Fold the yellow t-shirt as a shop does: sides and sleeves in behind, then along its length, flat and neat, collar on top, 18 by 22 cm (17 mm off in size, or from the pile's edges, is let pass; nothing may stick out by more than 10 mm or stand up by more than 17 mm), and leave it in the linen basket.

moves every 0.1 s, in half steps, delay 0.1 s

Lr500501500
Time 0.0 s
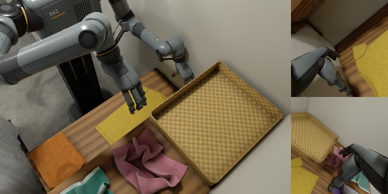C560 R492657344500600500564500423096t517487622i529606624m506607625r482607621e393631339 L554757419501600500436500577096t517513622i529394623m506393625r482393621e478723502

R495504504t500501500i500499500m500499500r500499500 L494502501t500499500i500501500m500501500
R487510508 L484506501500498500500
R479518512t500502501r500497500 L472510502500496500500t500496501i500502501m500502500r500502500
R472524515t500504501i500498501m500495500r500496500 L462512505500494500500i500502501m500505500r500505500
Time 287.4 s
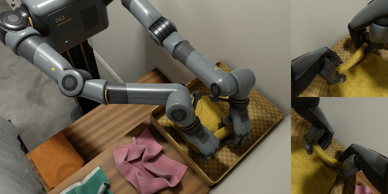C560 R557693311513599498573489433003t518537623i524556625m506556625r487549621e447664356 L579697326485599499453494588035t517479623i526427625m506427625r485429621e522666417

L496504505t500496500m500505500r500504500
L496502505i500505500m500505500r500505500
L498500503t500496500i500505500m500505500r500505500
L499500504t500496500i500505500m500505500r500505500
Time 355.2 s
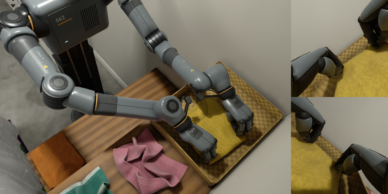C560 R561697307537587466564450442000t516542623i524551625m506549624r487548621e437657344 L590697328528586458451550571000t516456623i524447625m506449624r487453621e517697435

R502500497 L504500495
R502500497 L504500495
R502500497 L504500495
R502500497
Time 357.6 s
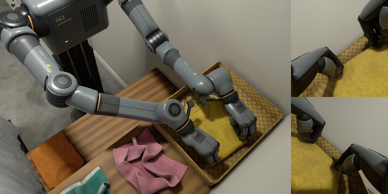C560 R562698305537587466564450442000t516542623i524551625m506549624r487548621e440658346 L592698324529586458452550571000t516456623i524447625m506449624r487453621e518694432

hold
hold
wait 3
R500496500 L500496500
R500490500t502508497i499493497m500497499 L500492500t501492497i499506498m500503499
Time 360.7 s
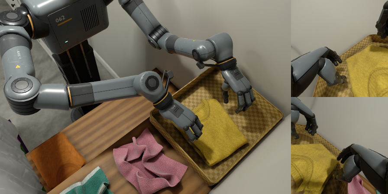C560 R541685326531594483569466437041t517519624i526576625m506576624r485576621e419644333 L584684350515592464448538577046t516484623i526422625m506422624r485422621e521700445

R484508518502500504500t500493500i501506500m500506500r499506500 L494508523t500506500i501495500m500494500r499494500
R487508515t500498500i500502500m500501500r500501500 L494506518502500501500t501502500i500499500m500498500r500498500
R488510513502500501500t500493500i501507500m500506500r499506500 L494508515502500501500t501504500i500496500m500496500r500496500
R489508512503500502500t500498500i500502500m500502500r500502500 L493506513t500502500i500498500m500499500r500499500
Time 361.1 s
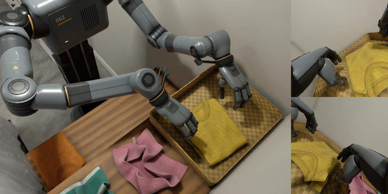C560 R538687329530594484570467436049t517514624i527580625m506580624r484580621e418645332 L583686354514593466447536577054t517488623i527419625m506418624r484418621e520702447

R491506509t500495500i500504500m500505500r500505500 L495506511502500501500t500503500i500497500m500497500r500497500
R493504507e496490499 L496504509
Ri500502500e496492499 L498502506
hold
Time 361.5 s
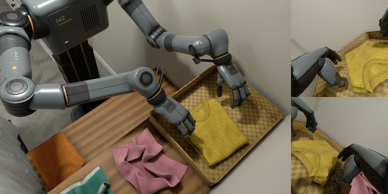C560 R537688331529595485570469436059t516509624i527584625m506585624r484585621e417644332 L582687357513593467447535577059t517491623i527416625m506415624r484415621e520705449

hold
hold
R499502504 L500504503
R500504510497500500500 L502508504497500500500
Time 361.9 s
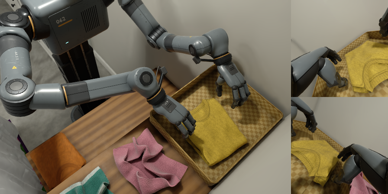C560 R537688331529595486570469436060t516509624i527584625m506585624r484585621e417644332 L582687357513593467447535577060t517491623i527416625m506415624r484415621e520705449

R502506514494500498500 L503510507496502499500
R506506516495500496500 L503510507496502499500
R506510516495502496500 L504512508493500500500
R502512514492502497500 L503516507493500500500
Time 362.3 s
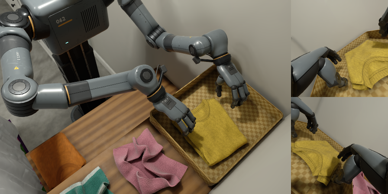C560 R538689334530593482569465437060t516509624i527584625m506585624r484585621e418646332 L582690358513592463448538576060t517491623i527416625m506415624r484415621e518707451

R502514511492500497500 L501518506496502499500
R503516510492500497500 L500520503497502500500
R502516504 L500520500497500500500
R503516502 L498518499497500500500
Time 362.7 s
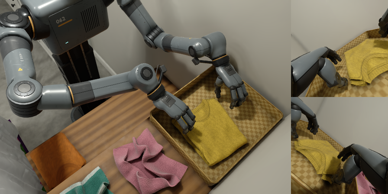C560 R538692336532592477568461438060t516509624i527584625m506585624r484585621e420648333 L583694359513591460448541575060t517491623i527416625m506415624r484415621e516709453

R503516500498502499500 L498516499
R502516501 L498514499
R502514501497500500500 L498512499
R501510498 L497508500497500500500
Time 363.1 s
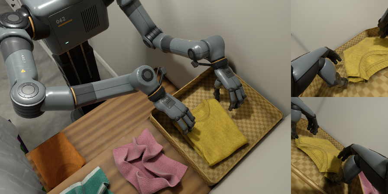C560 R539696336532591475568460438060t516509624i527584625m506585624r484585621e421651333 L582697358512591459448541575060t517491623i527416625m506415624r484415621e515710454

L499504502
L500504500
R500500500
hold
Lt500502500
hold
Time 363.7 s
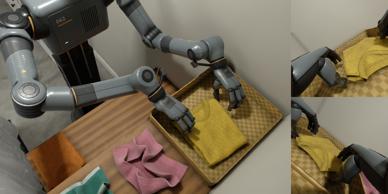C560 R539696336532591475568459439060t516509624i527584625m506585624r484585621e421651333 L582697358512590458448542575059t517490624i527416625m506415624r484415621e515711454

Lt500502501
R502500501 Lt500503501
hold
R504500501
R506502502 Lt501503500
R506502505
R505500504
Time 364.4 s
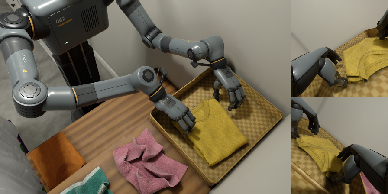C560 R540697336532591475568459439060t516509624i527584625m506585624r484585621e422651334 L582697358512590458448542575059t517491624i527416625m506415624r484415621e515711454

R506500502 Lt500503499
R506500502
Re507492500
R504500501
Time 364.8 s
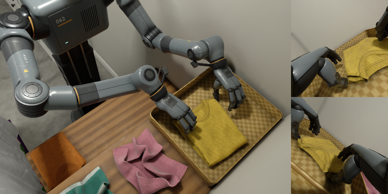C560 R540697337532591475568460439060t516509624i527584625m506585624r484585621e423651334 L582697358512590458448542575060t517491623i527416625m506415624r484415621e515711454

Lt499503500
R502502501
hold
hold
hold
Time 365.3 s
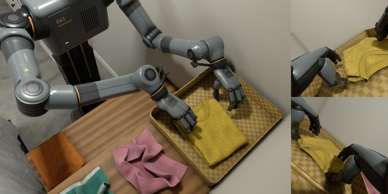C560 R541697337532591475568459439060t516509624i527584625m506585624r484585621e423650334 L582697358512590458448542575060t517492623i527416625m506415624r484415621e515711454

hold
hold
R503502500
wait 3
R502500501
Lt499502501
R503500502
R505500504
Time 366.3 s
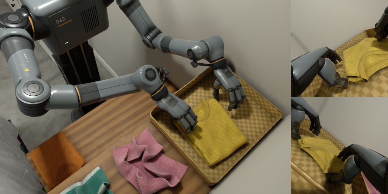C560 R541697337532591475568459439060t516509624i527584625m506585624r484585621e424651334 L582697358512590458448542575060t517492624i527416625m506415624r484415621e515711454

Lt500502500
R506502502
R505502504
R505502504
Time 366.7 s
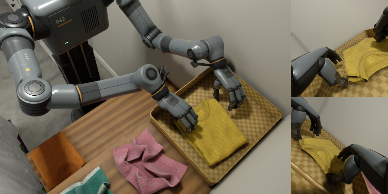C560 R542697338532591475568459439060t516509624i527584625m506585624r484585621e425651335 L582697358512590458448542575060t517492624i527416625m506415624r484415621e515711454

R505500504
Lt500502499
R504500501
hold
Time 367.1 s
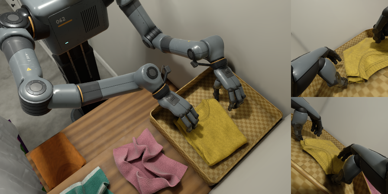C560 R543697339532591475568459439060t516509624i527584625m506585624r484585621e425651335 L582697358512590458448542575060t517492623i527416625m506415624r484415621e515711454

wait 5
R500500500
hold
R500498500
R500496500
R500494500 Lt500501501
R500492500
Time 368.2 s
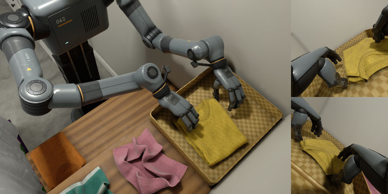C560 R543696339532591475568459439060t516509624i527584625m506585624r484585621e425651335 L582697358512590458448542575060t517492623i527416625m506415624r484415621e515711454

R499488502502500501500
R499486502
R497484498503500502500
R496482495503500502500
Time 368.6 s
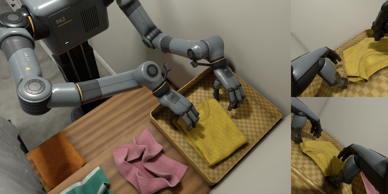C560 R542694340532592476568460438060t516509624i527584625m506585624r484585621e425649335 L582697358512590458448542575060t517491624i527416625m506415624r484415621e515711454

R492482487506500502500
R488484482506498502500
R486486478506498502500
R486490478506498502500e477482491 Lt499501499
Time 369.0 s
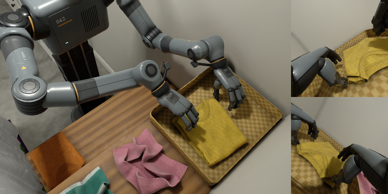C560 R540690337530593480569464437060t516509624i527584625m506585624r484585621e421647333 L582697359512590458448542575060t517491624i527416625m506415624r484415621e515711454

R489492477506500502500e481488492
R491496481506500502500e486494495 Le497498500
R492498484 Lt500501500
R492500487503500502500
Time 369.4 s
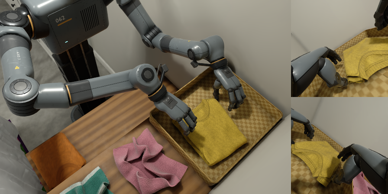C560 R537689333529594484570468436060t516509624i527584625m506585624r484585621e418645332 L582697358512590458448542575060t516491623i527416625m506415624r484415621e514711454

R497496488
R497502490502500501500 Lt500502500
R499502494
hold
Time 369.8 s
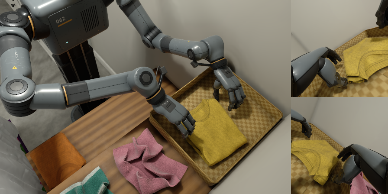C560 R536688331529595485570469436060t516509624i527584625m506585624r484585621e417645332 L582697358512590458448542575060t517491623i527416625m506415624r484415621e514711454

hold
hold
R502502504
R503504507498500499500
R503508510496500499500
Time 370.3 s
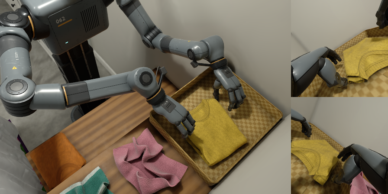C560 R536688331529595485570468436060t516509624i527584625m506585624r484585621e417645332 L582697358512590458448542575060t517491623i527416625m506415624r484415621e514711454

R505510511494500498500
R506512512494500498500 Lt500502501
R506514512495502496500
R506514509495502496500
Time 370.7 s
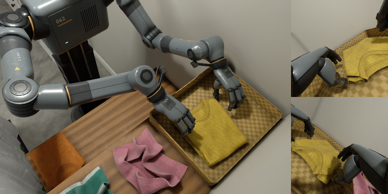C560 R537691334530593481569464437060t516509624i527584625m506585624r484585621e419647332 L582697358512590458448542575060t517491624i527416625m506415624r484415621e514711454

R505516506494500498500
R503518502494500498500
R504520501
R504518501498502499500
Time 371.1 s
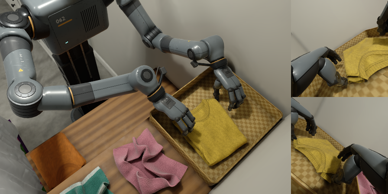C560 R538694335532592477568461438060t516509624i527584625m506585624r484585621e420650333 L582697358512590458448542575059t517491624i527416625m506415624r484415621e515711454

R503514500496500499500 Lt501503499
R503512500
R502510497498500499500
R501506498
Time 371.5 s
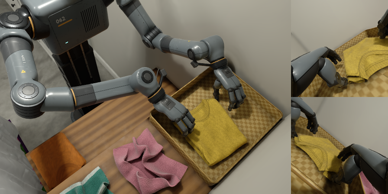C560 R539697335532591475568459439060t516509624i527584625m506585624r484585621e420652333 L582697358512590458448542575060t517491623i527416625m506415624r484415621e515711454

Lt500503500
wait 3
R502502501
R503502502
R505502504t501499500e509492501
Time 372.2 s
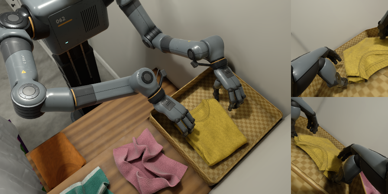C560 R539697335532591475568459439059t516509624i527584625m506585624r484585621e421652333 L582697358512590458448542575060t517492623i527416625m506415624r484415621e515711454

R506502505e510494503
R506502505
R506502505
R506502505
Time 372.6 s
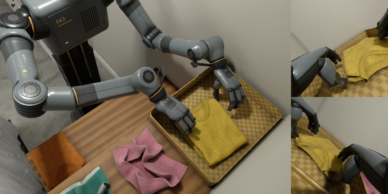C560 R540697336532591475568459439059t517509624i527584625m506585624r484585621e422651334 L582697358512590458448542575060t517492623i527416625m506415624r484415621e515711454

R506502505
R506502505 Lt500503501
R506502505
R505502504
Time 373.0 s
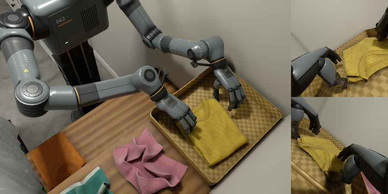C560 R541697337532591475568459439059t517509624i527584625m506585624r484585621e423651334 L582697358512590458448542575060t517491623i527416625m506415624r484415621e515711454

R505502504 Lt500503500
hold
Rt501498500
hold
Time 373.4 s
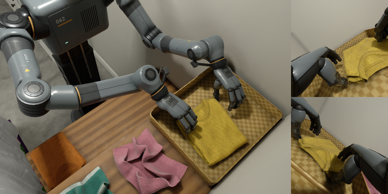C560 R541697338532591475568459439059t517509623i527584625m506585624r484585621e424651334 L582697358512590458448542575060t517491623i527416625m506415624r484415621e515711454

hold
Lt500503499
Rt500498500
R504502501
R503502502 Lt500503500
R505502504
R505502504
R506502505
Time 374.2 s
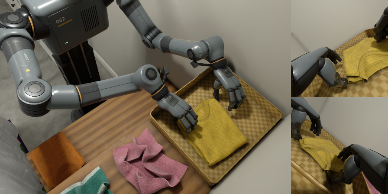C560 R542697338532591475568459439060t517509623i527584625m506585624r484585621e424652335 L582697358512590458448542575060t517491623i527416625m506415624r484415621e515711454

R506502505
R506502505
R506502505
R505502504
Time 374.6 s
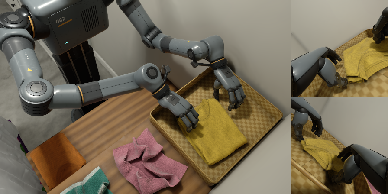C560 R543697339532591475568459439060t517509623i527584625m506585624r484585621e425652335 L582697358512590458448542575060t517491623i527416625m506415624r484415621e515711454

R505502504
hold
R503502502
hold
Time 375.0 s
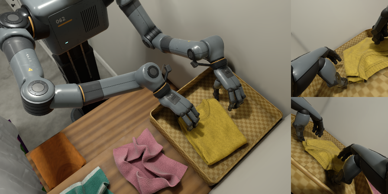C560 R543697340532591475568459439060t517509623i527584625m506585624r484585621e426652336 L582697358512590458448542575060t517492623i527416625m506415624r484415621e515711454

R503502500
hold
Lt501503500
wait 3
R501500498
hold
Rt501499501
hold
R501500498
hold
hold
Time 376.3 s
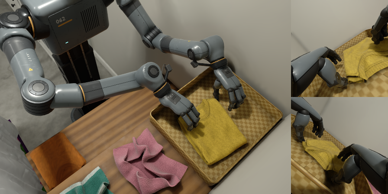C560 R544697340532591475568459439060t517508624i527584625m506585624r484585621e426652336 L582697358512590458448542575060t517492623i527416625m506415624r484415621e515711454

R503500500t500500499
hold
R501498498
Lt500503500
hold
